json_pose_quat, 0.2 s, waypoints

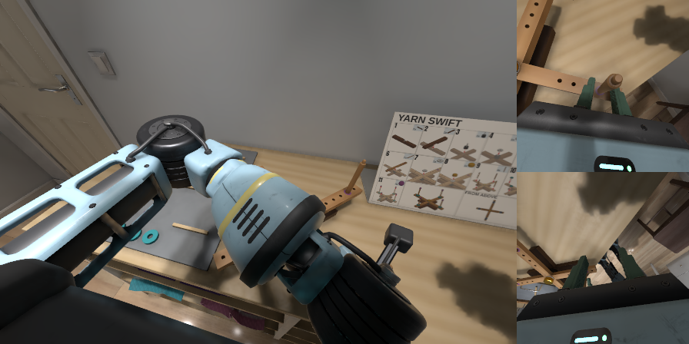R 393 -394 231, -16 18 -97, -73 -68 0, 56. L 340 -153 125, 44 -44 -79, -71 -70 0, 28. Base. Head 14 43. Camera 197 20 489, 71 17 -68, 24 -97 0
{"right": {"position": [0.393, -0.394, 0.231], "rotation": [0.049, -0.910, 0.398, 0.110], "gripper": 0.056}, "left": {"position": [0.340, -0.153, 0.125], "rotation": [0.124, 0.872, -0.364, 0.303], "gripper": 0.028}, "base": [0.000, 0.000, 0.000], "head": [0.240, 0.748]}

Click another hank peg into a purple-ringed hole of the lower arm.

{"right": {"position": [0.393, -0.393, 0.231]}, "left": {"rotation": [0.123, 0.872, -0.364, 0.302], "gripper": 0.042}, "head": [0.237, 0.746]}
